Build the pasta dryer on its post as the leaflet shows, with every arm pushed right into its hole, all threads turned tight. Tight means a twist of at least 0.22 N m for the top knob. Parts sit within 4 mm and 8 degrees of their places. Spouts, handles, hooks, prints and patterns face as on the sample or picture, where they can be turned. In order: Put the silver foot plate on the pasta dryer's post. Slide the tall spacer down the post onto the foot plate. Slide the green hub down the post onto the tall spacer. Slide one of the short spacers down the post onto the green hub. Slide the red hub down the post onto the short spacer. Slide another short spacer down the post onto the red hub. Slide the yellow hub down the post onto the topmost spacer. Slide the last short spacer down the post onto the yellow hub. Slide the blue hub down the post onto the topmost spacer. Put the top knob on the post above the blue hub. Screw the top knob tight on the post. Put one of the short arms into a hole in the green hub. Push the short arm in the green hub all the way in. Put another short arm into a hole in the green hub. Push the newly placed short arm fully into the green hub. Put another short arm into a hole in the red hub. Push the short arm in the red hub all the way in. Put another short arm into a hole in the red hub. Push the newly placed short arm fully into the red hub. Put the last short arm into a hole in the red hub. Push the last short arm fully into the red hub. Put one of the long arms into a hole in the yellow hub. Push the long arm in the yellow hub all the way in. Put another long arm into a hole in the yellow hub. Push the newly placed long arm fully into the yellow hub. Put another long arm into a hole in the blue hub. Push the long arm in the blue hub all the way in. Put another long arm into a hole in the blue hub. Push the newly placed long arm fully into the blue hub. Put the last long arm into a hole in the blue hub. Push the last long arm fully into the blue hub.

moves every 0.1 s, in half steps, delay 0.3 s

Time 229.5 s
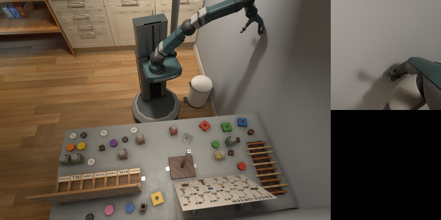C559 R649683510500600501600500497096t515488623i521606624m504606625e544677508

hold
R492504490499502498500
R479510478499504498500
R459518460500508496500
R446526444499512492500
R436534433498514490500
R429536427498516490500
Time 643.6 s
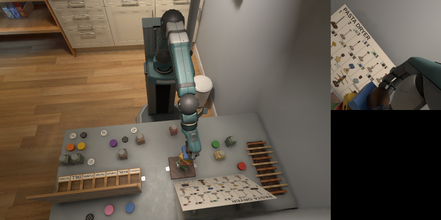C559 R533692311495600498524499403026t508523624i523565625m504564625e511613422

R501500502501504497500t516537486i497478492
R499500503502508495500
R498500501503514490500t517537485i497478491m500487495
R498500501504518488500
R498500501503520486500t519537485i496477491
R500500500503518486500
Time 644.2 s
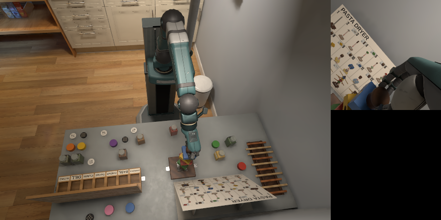C559 R533692311496600498522499402026t509523624i523565625m504564625e511613422

R501500502502516489500
R500502500501512491500t521538485i499477491
hold
R503502501501504497500
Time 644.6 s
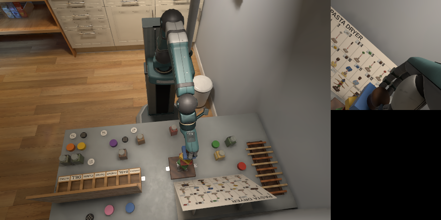C559 R533692311505600500510500401026t508524624i521566625m503564625e511613422

hold
Rt521538484
hold
hold
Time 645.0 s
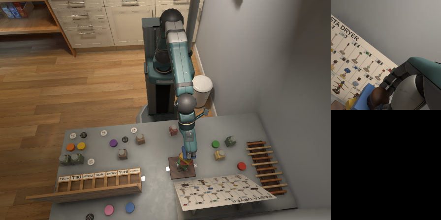C559 R533691311508600500505499400026t509524624i521566625m503563625e511613423

Rt522538484m501488496
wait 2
R504500499500500500500
Rt512537485i499476490
R499502503t489525489i499479491m502487494
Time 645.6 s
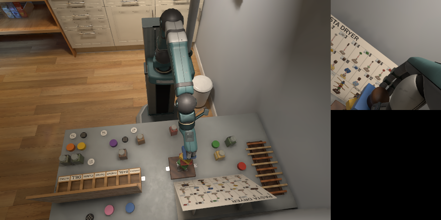C559 R533691311509600500505500400027t515523624i521566625m503564626e511613423

R495502510t488506499i499481492m502486494
Rt490502501i499482493
R494500513
Rt491502500i499481492m501487495
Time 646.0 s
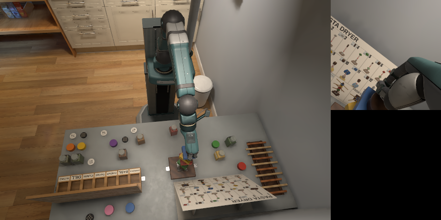C559 R534691309509600500505499400000t530557611i521557622m503559624e511613422

R497502514
Rt493501500i500482492m501488495
Rt493492504i503488496m501496497
R498502516t491473509i503506501m500510500
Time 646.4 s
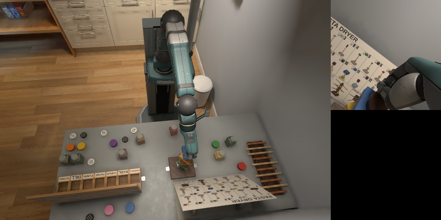C559 R534691309509600499505499400000t528557613i520557624m504558624e511613422

Rt489459510i501521502m500520500
Rt489459509i501523502
Rt490453508i502519501m500515501
Rt489451507i501507500
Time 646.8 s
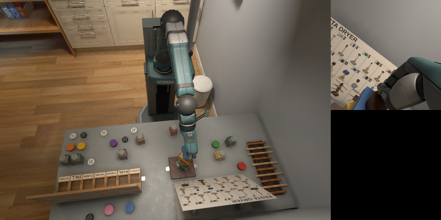C559 R534691309509600499504499400000t526554614i519560624m505560624e511613422

Rt487449506i501500499m500503500
Rt487447504
Rt488451500
Rt500499500
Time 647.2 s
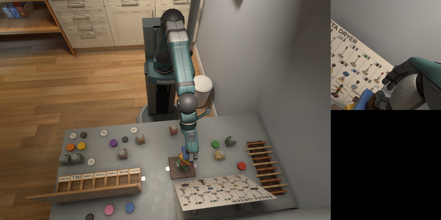C559 R534689309509600498504498400026t522540616i521582626m504580625e511612423

Rt505519502
Rt506523503
Rt504514501
hold
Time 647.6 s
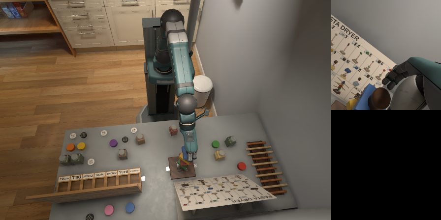C559 R534692311509600500504500400076t509489621i521580625m504580625e511613423

hold
hold
Rt500501500
hold
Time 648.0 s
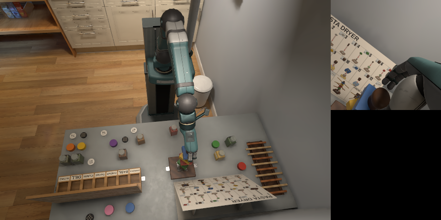C559 R534691311508600500505500400053t515512624i521580625m504580625e511613423

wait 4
R500490500
R498480501
R499466503
R500462500
R500464500
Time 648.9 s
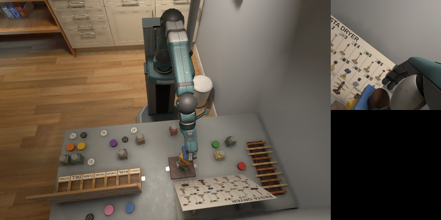C559 R534691311508600500505500400052t515513624i521580625m504580625e511613423

R500472500
hold
R500494500
hold
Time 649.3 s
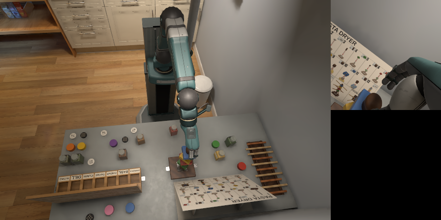C559 R534684311508600500505500400052t515513624i521580625m504580625e511612424

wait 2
Rt500497501i500504501m500496499
Rt500490501i498512501m500483489
Rt500481500i496517500m501469471
Rt500479498i495520498m502469458
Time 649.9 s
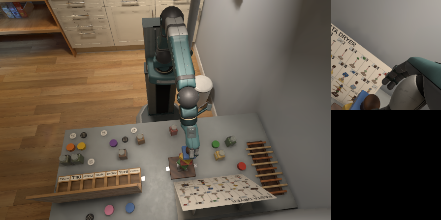C559 R533682311508600500505500400052t515513624i521580625m504580625e510611425

Rt500484497i496514497m502483464
Rm501494478
hold
Rt500499500m500499496
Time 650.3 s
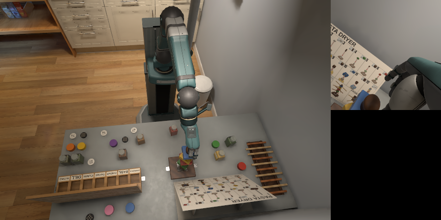C559 R533682311508600500505500400063t515496625i518598626m505549597e510611425

hold
hold
hold
R518510502499500498500t500512501i499488502
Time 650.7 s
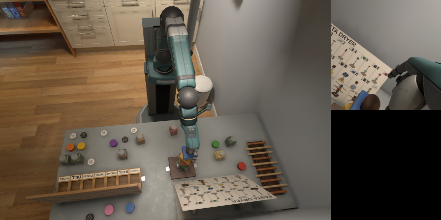C559 R533682311508600500505500400072t515488623i515606623m506544575e510611425

R536524505498500494500t500517501i500481502
R560538507499498492500t500515501
R576546507498498490500t500512500i500488500
R587552509498496488500t500513500i500488500
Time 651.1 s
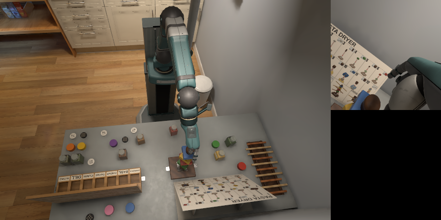C559 R535682311509600500505499400068t515490624i515603624m506543574e511612425

R592556512498496488500t500513500i500488500
R597558512498496488500t500511500i500488500
R599558511498496488500t500509500i500488500
R598558509499498485500t500509500i500488500
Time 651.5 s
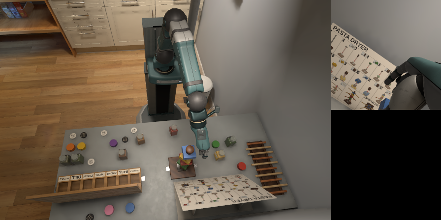C559 R549691312515599499506498400039t515509624i515583625m506543574e514613423

R596558510499498485500t500509500i500494500
R596558510499496487500t500503500
R596558510499496487500t501508498i501489497m500500499
R597558508500496489500t500504500i500498500m500501500
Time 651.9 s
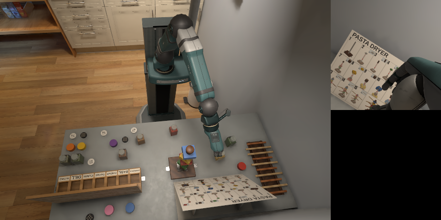C559 R569703314524597498508496400019t515522624i515568626m506543574e521616418

R597560508500496489500t501509498i501491498m500500499
R596560506500496489500t502518494i503484494m500500497
R595560506500496489500t500502500i500498500m500500501
R594558505500496489500t499494502i498509502
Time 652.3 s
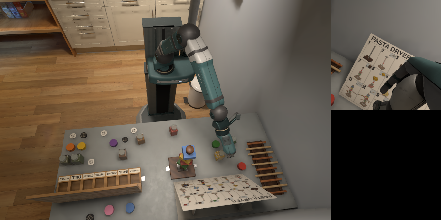C559 R588715316532595499511495401007t515530624i516559624m506543574e530623412

R594558505500496489500m500500502
R595560506501496491500
R594560505503496490500
R596560504502498489500
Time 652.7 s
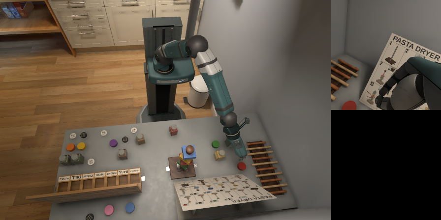C559 R608727317538592501513495401000t516535623i516556624m506544574e540633406

R596560504502498489500
R594558505502498489500
R591558503503498490500
R585554504501498491500
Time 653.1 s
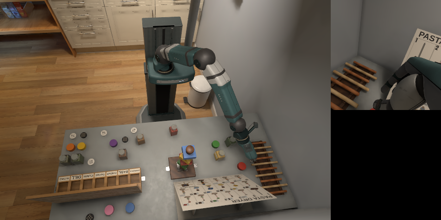C559 R627739318544590503516496401008t515530624i515563625m506544574e551646401

R576548503501498491500
R560538500
R543526501500500496500
R522514500500500496500
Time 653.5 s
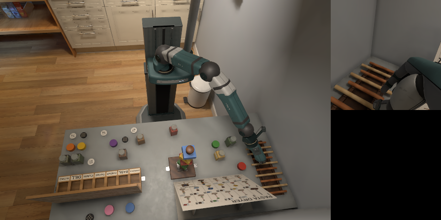C559 R647751319550586506517497402008t515530624i515563625m506544574e560664399

hold
hold
R499498498500500500500
hold
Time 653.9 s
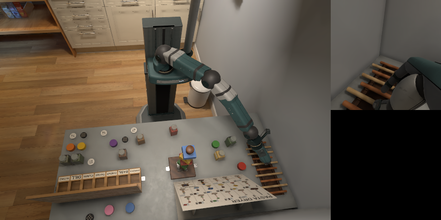C559 R656757319553585507518497402008t515530624i515563625m506544574e565676399

hold
R507512508500498500500
R517524515500496500500
R523538521500494500500
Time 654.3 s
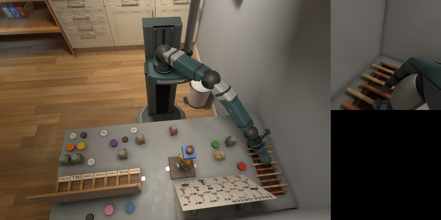C559 R656757319553584507518497402008t515530624i515563625m506544574e565676399

R526540522
R518538519500496500500
R506532510
R495528504
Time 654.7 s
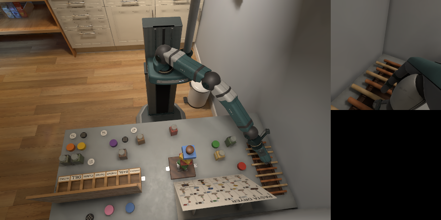C559 R659762322553585508520497402008t515530624i515563625m506544574e566681400

R489524498
R484522498500502500500
R484520498
R490512497
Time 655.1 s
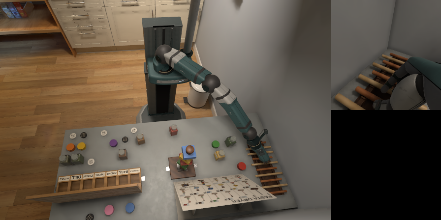C559 R661769324552585509522497402008t515530624i515563625m506544574e567686401

hold
hold
hold
Rt500505500i500497500
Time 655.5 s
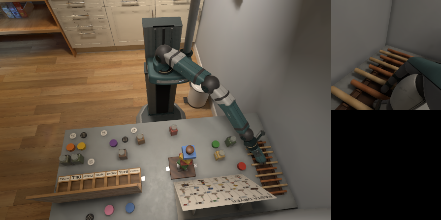C559 R658773324553585508521497402008t515530624i515563625m506544574e567687400

hold
Rt500505500i500497500
Rt500499500i500496500
Rt500499500
Ri500496501
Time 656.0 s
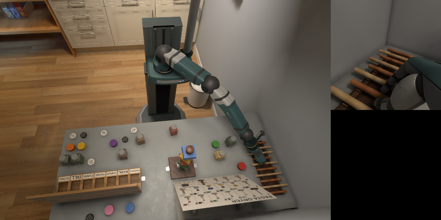C559 R658773324552585508521497402004t515533624i516561625m506544574e567687400

Ri500496500
Rt500501500i500497500
Rt500508498i501493497m500500499
Rt501516495i502487494m500500497
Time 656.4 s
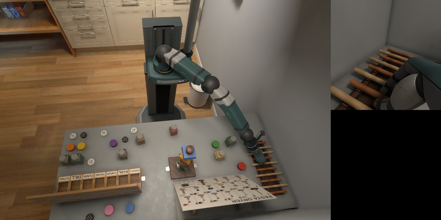C559 R658773324552585508521497402003t515532625i516558626m506544574e567687400

Rt502520493i503483492
Ri503484493m500500497
Rm500500497
Rm500500497
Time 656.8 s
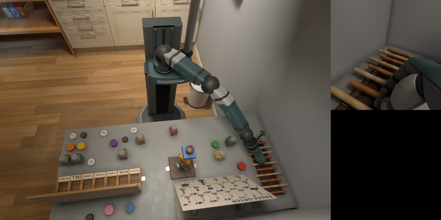C559 R658773324552585508521497402001t515534624i516555625m506544572e567687400

Rm500500497
hold
Rm500500497
R498488501
R498470501
R486456503m500500497
R467454508499500503500
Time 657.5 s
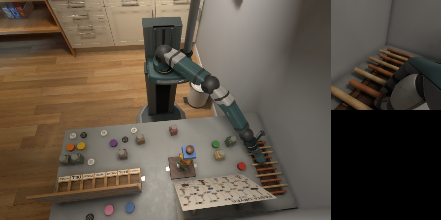C559 R658773324552585508520497402000t515534624i516555625m506544567e567687400

R441458514500502504500
R420466520500502506500m500501499
R406468523499502509500
R400470524499502509500
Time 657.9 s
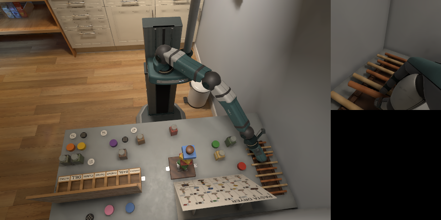C559 R655766324552585508520497402000t515534624i516555625m507544564e565677400

R398468524499502509500
R396470525501504508500
R396468525502504510500
R395470523502504510500
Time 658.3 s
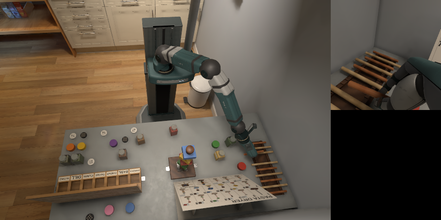C559 R637759328548587506519497402001t515534624i516555625m507545563e559657401

R395470523501506508500
R395472521500508506500
R394476519500510504500
R392480516501514502500
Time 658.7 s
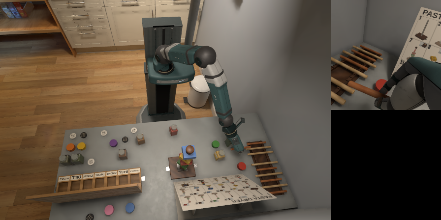C559 R616752334543590505516498401001t515534624i516555625m507545563e549641404

R388486511500518500500
R387490507501520497500
R386494505500524494500t504518494
R386498503499528492500
